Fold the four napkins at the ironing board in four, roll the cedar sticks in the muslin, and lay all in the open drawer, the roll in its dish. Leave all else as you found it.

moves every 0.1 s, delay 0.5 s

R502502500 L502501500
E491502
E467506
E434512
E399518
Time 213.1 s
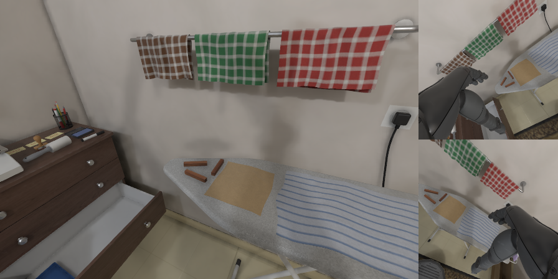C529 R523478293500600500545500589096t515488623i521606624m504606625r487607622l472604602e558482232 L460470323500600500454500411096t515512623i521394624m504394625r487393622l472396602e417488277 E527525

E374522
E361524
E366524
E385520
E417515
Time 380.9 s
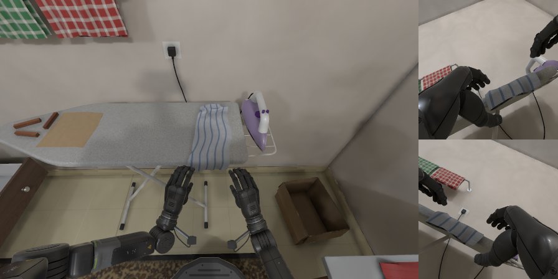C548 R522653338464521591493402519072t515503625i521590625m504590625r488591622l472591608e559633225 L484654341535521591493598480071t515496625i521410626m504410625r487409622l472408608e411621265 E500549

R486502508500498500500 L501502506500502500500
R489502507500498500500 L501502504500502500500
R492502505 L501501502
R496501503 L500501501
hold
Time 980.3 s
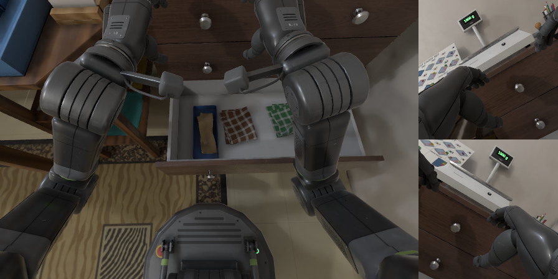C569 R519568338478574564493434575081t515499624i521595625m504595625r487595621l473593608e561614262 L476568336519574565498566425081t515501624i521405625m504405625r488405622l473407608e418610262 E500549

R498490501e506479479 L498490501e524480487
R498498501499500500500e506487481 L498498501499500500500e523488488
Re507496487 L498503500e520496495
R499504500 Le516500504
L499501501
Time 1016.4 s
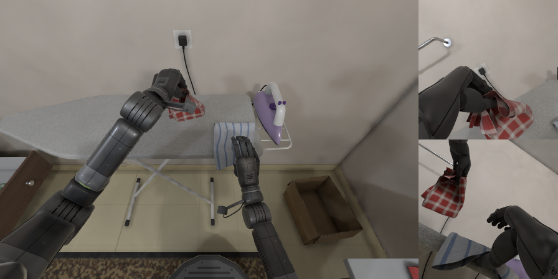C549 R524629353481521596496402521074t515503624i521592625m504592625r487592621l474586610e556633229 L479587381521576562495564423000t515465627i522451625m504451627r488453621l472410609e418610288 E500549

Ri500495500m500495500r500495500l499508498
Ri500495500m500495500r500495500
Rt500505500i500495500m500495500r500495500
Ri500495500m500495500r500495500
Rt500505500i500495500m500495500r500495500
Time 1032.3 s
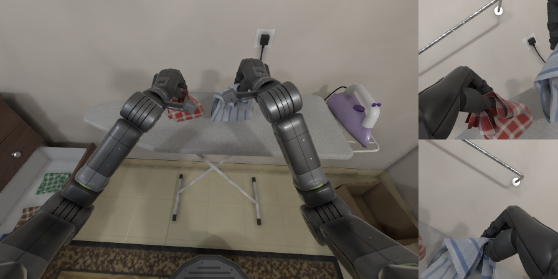C549 R524579382480575563496435576002t516527624i521543623m504544624r488547622l472590609e572614289 L480587381521576562495564423000t515465627i522451625m504451627r488453621l472410609e418610288 E500549

B499527503
B499519501
B499510501
B500504502
B504503509
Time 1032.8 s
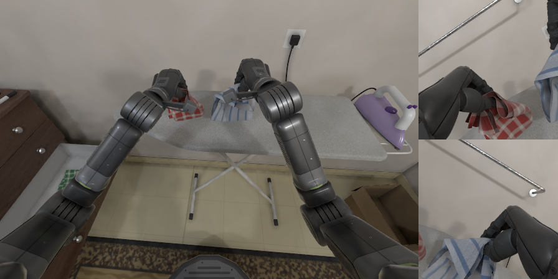C549 R524579382480575563496435576002t516527624i521543623m504544624r488547622l472590609e573614289 L480587381521576562495564423000t515465627i522451625m504451627r488453621l472410609e419610288 E500549

B508507519
B513512532
B517516543
B521520552
B523524560
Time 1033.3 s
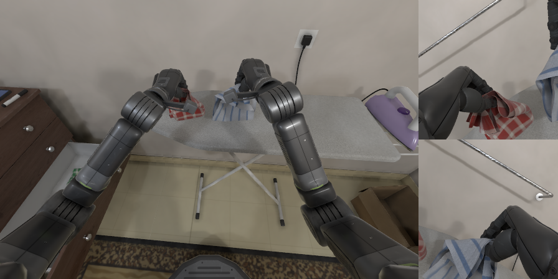C549 R525579382480575563496435576002t516527624i521543623m504544624r488547622l472590609e573614289 L480587381521576562495564423000t515465627i522451625m504451627r488453621l472410609e419610288 E500549

B526527568
B528529574
B530531579
B531532582
B532533584
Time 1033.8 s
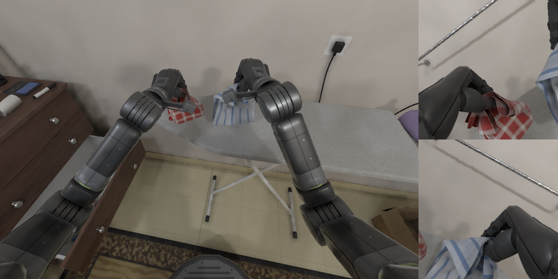C549 R524580382480575563496435576002t516527624i521543623m504544624r488547622l472590609e572614289 L479587381521576562495564423000t515465627i522451625m504451627r488453621l472410609e418610288 E500549

B531532582
B531532580
B530531578
B527528572
B525525566
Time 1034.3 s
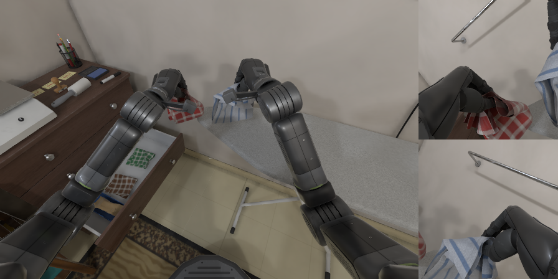C549 R524580382480575563496435576002t516527624i521543623m504544624r488547622l472590609e572614289 L479587381521576562495564423000t515465627i522451625m504451627r488453621l472410609e417610288 E500549

B522522558
B519518548
B515515539
B511510527
B506506516
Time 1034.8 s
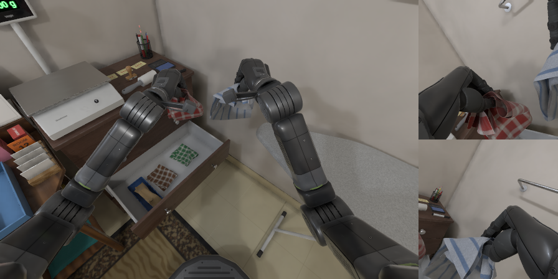C549 R524580381480575563496435576002t516527624i521542623m504544624r488547622l472590609e572614288 L480587380521576562495564423000t515465627i522451625m504451627r488453621l472410609e418610287 E500549

B503501508
B503496511
B506491522
B510486538
B514481551
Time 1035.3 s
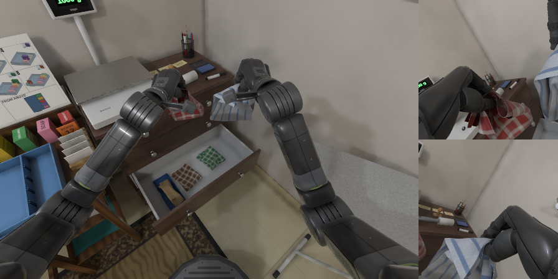C549 R524580381480575563496435576002t516527624i521542623m504544624r488547622l472590609e573614288 L480587380521576562495564423000t515465627i522451625m504451627r488453621l472410609e419610287 E500549

B518478562
B520475571
B521473576
B522472579
B523473578
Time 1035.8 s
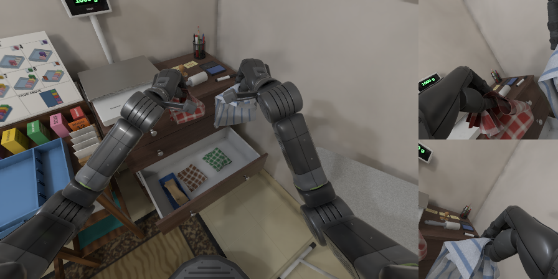C549 R524579382480575563496435576002t516527624i521542623m504544624r488547622l472590609e573614290 L480586381521576562495564424000t515465627i522451625m504451627r488453621l472410609e419610289 E500549

B522473576
B520475570
B517478562
B514483552
B510488539
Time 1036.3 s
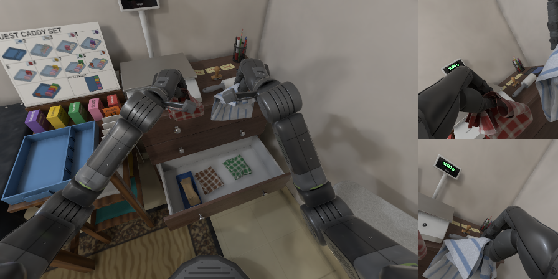C549 R524580382480575563496435576002t516527624i521542623m504544624r488547622l472590609e572614289 L479587381521576562495564423000t515465627i522451625m504451627r488453621l472410609e418610288 E500549

B506493525
B502497510
hold
hold
hold
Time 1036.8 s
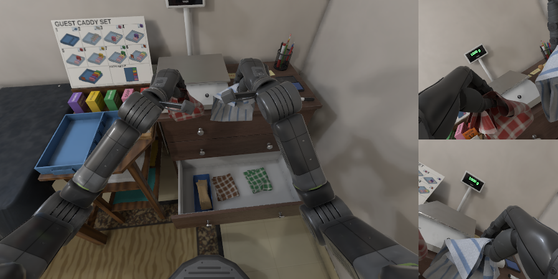C550 R522580380479575563497435576002t516527624i521542623m504544624r488547622l472590609e567614285 L477587379520576561494564423000t516465627i522451625m504451627r488453621l472410609e413609283 E500549

hold
hold
hold
R499500498 L499500498
hold
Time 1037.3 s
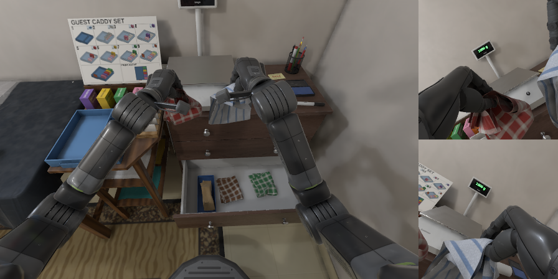C549 R519579380480575563496435576002t516527624i521542623m504544624r488547622l472590609e564614288 L475586379521576562495564423000t516465627i522451625m504451627r488453621l472410609e410609284 E500549

hold
L498501499
hold
R498502499 L498503499
R498506499e506506498 L498507499e516508507
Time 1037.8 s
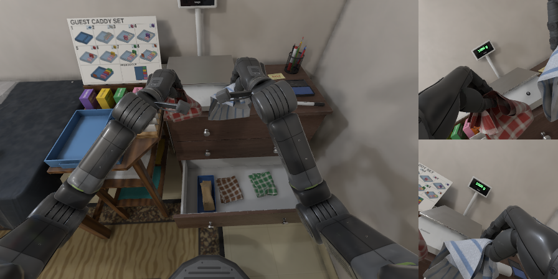C549 R519579380480575563496435576002t516527624i521542623m504544624r488547622l472590609e565614288 L475586379521576562495564423000t516465627i522451625m504451627r488453621l472410609e410609284 E500549

R498511499e504513498 L498512499e519515507
R498516499e503518499 L499516499e520521508
R498519500e504521500 L499518499e518523509
R498523499e504525499 L498523499e518527508
R498527499e505527498 L498528499e518529507
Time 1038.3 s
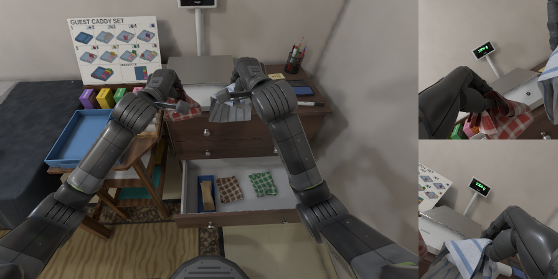C549 R519579380480575563496435576002t516527624i521542623m504544624r488547622l472590609e565614288 L475586379521576562495564423000t516465627i522451625m504451627r488453621l472410609e410609284 E500549

R499530499e505529496 L498531500e518530505
R499528500e506527498 L498528500500500500500e516528507
R498525499e506526500 L499525499e515526509
R498523499e506525502 L499523499e515526510
R498524499499500500500e505526502 L498524499e515526510
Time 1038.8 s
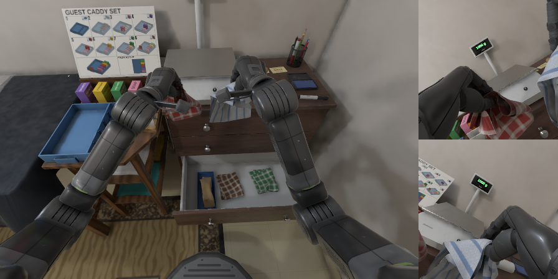C550 R519579378480575563496435576002t516527624i521542623m504544624r488547622l472590609e563615286 L475586377521576562495564423000t516465627i522451625m504451627r488453621l472410609e414612282 E500549

R499524500e505525503 L498524499e514526510
R498524499e506526503 L498523499e513526511
R498524499e506526503 L499524500e514526512
R498522499e505526504 L499523500499500500500e514526512
R499524500e505527503 L498525499e514527511
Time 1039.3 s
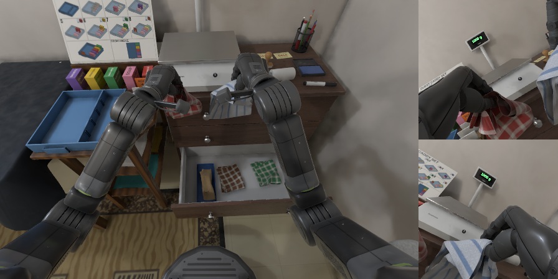C552 R520580374480575563496435576002t516527624i521542623m504544624r488547622l472590609e561617281 L475588373521576562495564423000t516465627i522451625m504451627r488453621l472410609e417615277 E500549

R499523499e505527504 L498523499e513527511
R498525499e506528503 L498525499e512528510
R498523499e505527505 L499523500e513527512
R498524499e505528505 L499525499e513528511
R499523499e504528506 L499523499e513528513
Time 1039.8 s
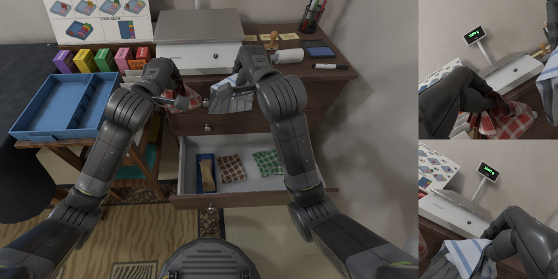C555 R520579368480575562496436576002t516527624i521542623m504544624r488547622l472590609e560617278 L476587367520576561495563423000t516465627i522451625m504451627r488453621l472410609e419616273 E500549

R499524500e504528506 L498524499e513528513
R498522500e504528507 L498522500e513527514
R498523499e504528507 L498524499e513528513
R498522499e503528508 L499523499e513528514
R499523499499500500500e503529508 L499523499e514529515
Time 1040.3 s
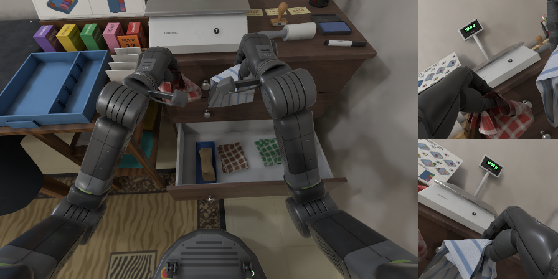C559 R520577361480575562496436576002t516527624i521542623m504544624r488547622l472590609e559617273 L476584360520577561494563423000t516465627i522451625m504451627r488453621l472410609e421617268 E500549

R499523499e503529508 L499524499e514529515
R499523499e502529509 L499522499e514529515
R498521499e502529509 L498521499e514528517
R498522499e501529510 L498522499e515529517
R498521499e501530511 L498522499e515529517
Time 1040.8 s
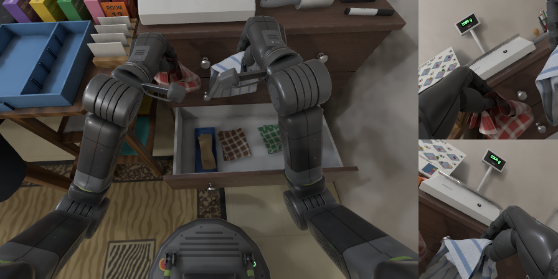C563 R520574352480575562496436577002t516527624i521542623m504544624r488547622l472590609e558617267 L476581351520577561494563423000t516465627i522451625m504451627r488453621l472410609e423617262 E500549

R499521498e500530511 L499521499e516529518
R499518498501500500500e499528513 L499518499e516528520
R498515498e498527517 L499516499e517527523
R498511498e497523519 L499512498501500500500e518523525
R498506498501500499500e498515514 Le516515519
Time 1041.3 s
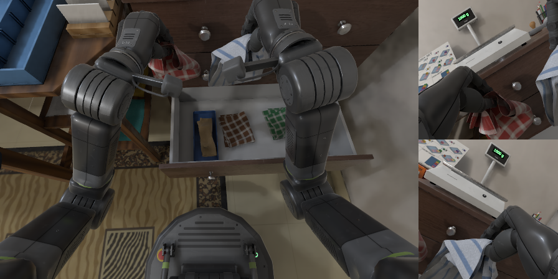C568 R521568342479576562496436577002t516527624i521542623m504544624r488547622l472590609e556615263 L476576341520577561495563423000t516465627i522451625m504451627r488453621l472410609e427616257 E500549

R499501498e501507504
R499499498 L498499498
R499501499500500500500
hold
hold
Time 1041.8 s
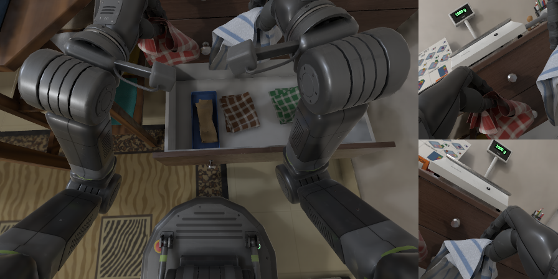C574 R521559331479575562497436576002t516527624i521542623m504544624r488547622l472590609e552610261 L477566330520576561494563423000t516465627i522451625m504451627r488453621l472410609e432613254 E500549

hold
hold
hold
R498501499
hold
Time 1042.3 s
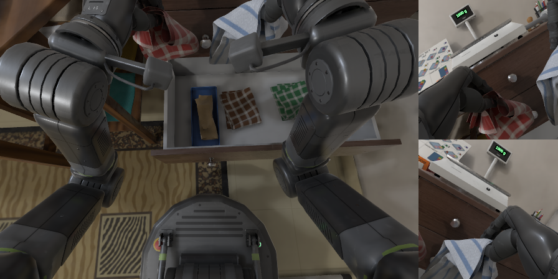C575 R521556329480575563496435576002t516527624i521542623m504544624r488547622l472590609e551609261 L476563328520576562494564423000t516465627i522451625m504451627r488453621l472410609e433612255 E500549

hold
hold
R502504499499500500500e513503497 L501504499
R506508498498500500500e522503497 L503507499499500499500e502498505
R512512497496499500500e532503496 L505511498497499499500e497496507
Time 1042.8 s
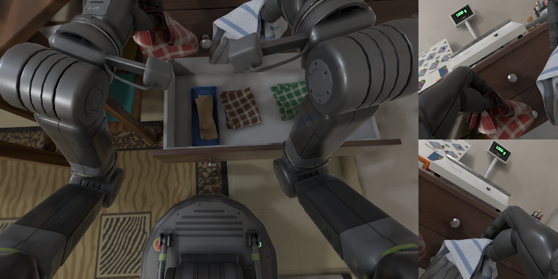C575 R521557330480575563496435576002t516527624i521542623m504544624r488547622l472590609e551609261 L477564328520576562494564423000t516465627i522451625m504451627r488453621l472410609e433612255 E500549

R515514497495499500500e539501494 L506513497495499500500e494493510
R518517497494499500500e545500491 L508515496494499500500e495493510
R520520496493499500500e547500487 L509517496494499499500e495493510
R521521496492498500500e545500484 L509518497494498499500e497493511
R521520496492498499500e538501482 L509517497494498500500e498492512
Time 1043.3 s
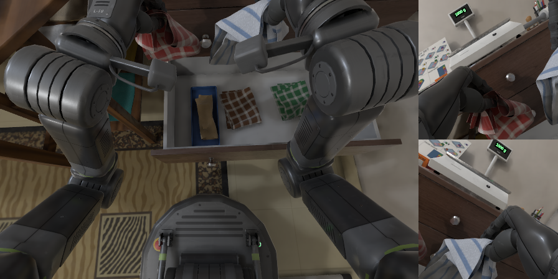C575 R523558329480576562496436577002t516527624i521542623m504544624r488547622l472590609e553609261 L478565328521577561495563423000t516465627i522451625m504451627r488453621l472410609e433612254 E500549

R521520496493498499500 L510517496494499500500e501492512
R521521495493499500500 L510518495494499499500e507496509
R520521495493499500500 L510517496494499499500e513499507
R520520495493499499500 L511516496494499499500e511497508
R521520495493500499500 L510516495494500500500e506494510
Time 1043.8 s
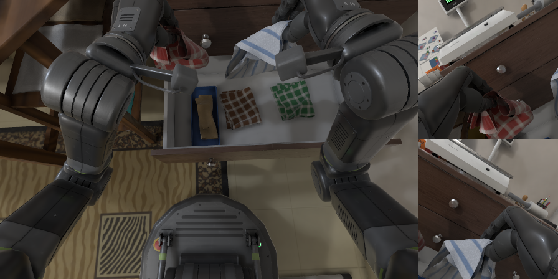C575 R533568327478583552494446584002t516527624i521542623m504544624r488547622l472590609e572609258 L482573327519582554497555417000t516465627i522451625m504451627r488453621l472410609e427610256 E500549

R521521495493500499500 L509517495494500500500e507495509
R520522495493500500500 L509517495494500500500e512499506
R520520494493500500500 L511516495494500499500e511497508
R520520494493500500500 L511517495494500500500e507494511
R520520494494500499500 L510517495494500500500e508495509
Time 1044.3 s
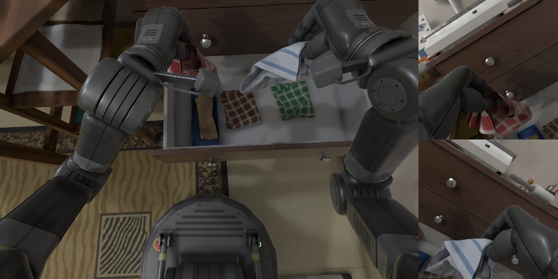C575 R544578325478588541492456590002t516527624i521542623m504544624r488547622l472590609e582610250 L488581325519587545499546411000t516465627i522451625m504451627r488453621l472410609e426608258 E500549

R520521494494500499500 L510516494494500500500e513499506
R520521494493500499500 L511516494494500499500e512498507
R519522494493500500500 L511517495494500499500e508495510
R520522494493500500500 L511517495494500500500e509496509
R519522494494500499500 L511517495494500500500e514500505
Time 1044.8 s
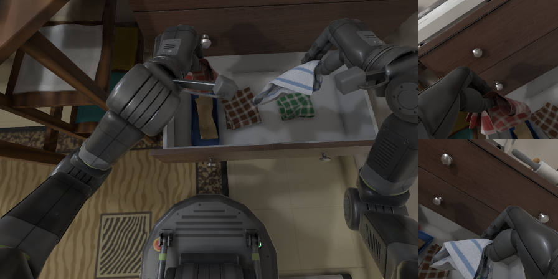C575 R555589322478593530492467594002t516527624i521542623m504544624r488547622l472590609e589611240 L494589322519591536499537407000t516465627i522451625m504451627r488453621l472410609e426607260 E500549

R519522495494500499500 L511518495494500500500e518503502
R518522495494500499500 L512519495494500499500e518504501
R518522495494501500500 L512519494495500499500
R517523495494500500500 L512519495495500500500
R518524495494500499500 L513519495495500500500
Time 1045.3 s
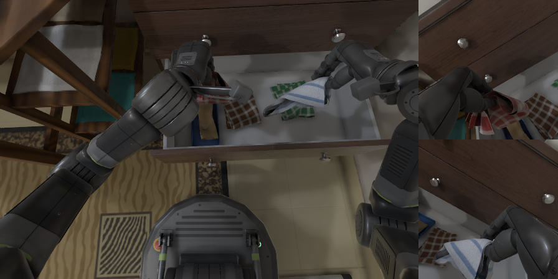C575 R566600319478596519492479597002t516527624i521542623m504544624r488547622l472590609e594611231 L500598319519595526499527404000t516465627i522450625m504451627r488453621l472410609e427606262 E500549

R518524495494500499500 L514520495494500500500
R517523495495500499500 L514520495494500499500
R515522496495500500500 L512519496495500499500
R513520496496500500500 L511517496496500499500
R510516497496500500500 L508513496497500500500
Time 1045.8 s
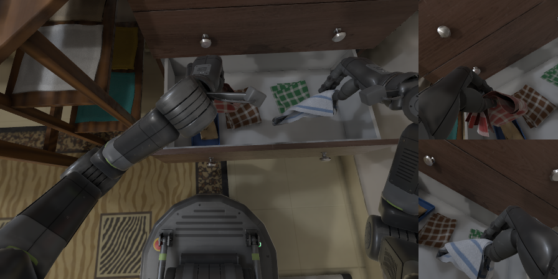C575 R576611316479597509492489599002t516527624i521542623m504544624r488547622l472590609e598610225 L507607317520597517500517401000t516465627i522450625m504451627r488453621l472410609e432609260 E500549

R507512497 L506510497497500500500
R503506498499500499500 L503506498
R501502499
hold
hold
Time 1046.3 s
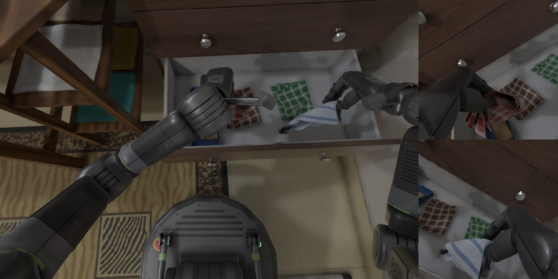C575 R584622314479598501492498600002t516527624i521542623m504544624r488547622l472590609e600609220 L513616314521598508500508400000t516465627i522450625m504451627r488453621l472410609e437611257 E500549

hold
hold
hold
R497499500 L497500499
hold
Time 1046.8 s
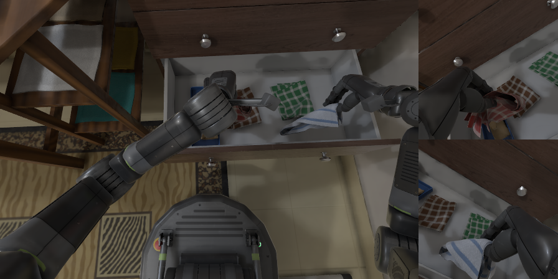C575 R586624314480598499492499600002t516527624i521542623m504544624r488547622l472590609e600608219 L515618314521598506500506400000t516465627i522450625m504451627r488453621l472410609e439611257 E500549

L497500499
hold
hold
hold
hold
hold
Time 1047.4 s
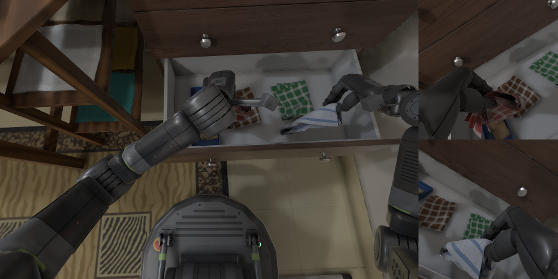C575 R585624314480598499492499600002t516527624i521542623m504544624r488547622l472590609e600609219 L514618314521598506500506400000t516465627i522450625m504451627r488453621l472410609e438611257 E500549

hold
hold
hold
R499503499499500500500
R500506499
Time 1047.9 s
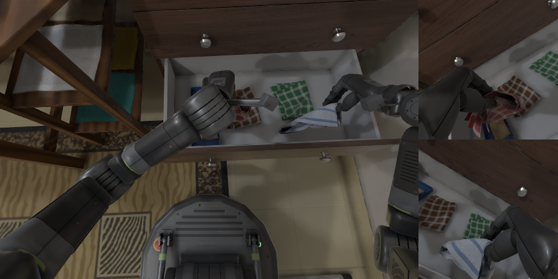C575 R585624314480598499492499600002t516527624i521542623m504544624r488547622l472590609e600609219 L514618314521598506500506400000t516465627i522450625m504451627r488453621l472410609e438611256 E500549

R501509499499500500500
R501512500499500500500
R501514500499500500500
R501515500498500500500
R501515500
R501515500498500499500
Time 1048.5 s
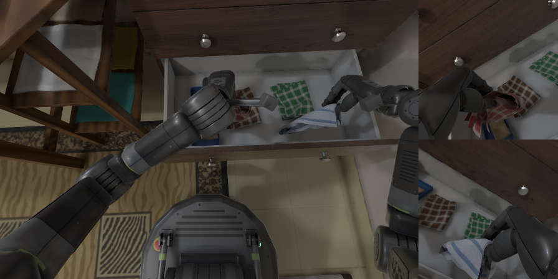C575 R586626314480598498492500600002t516527624i521542623m504544624r488547622l472590609e600609219 L514618314521598506500506400000t516465627i522450625m504451627r488453621l472410609e438611256 E500549

R501515500
R501514501498500500500
R500514501498500500500
R499513503498500500500
R498513505498500499500
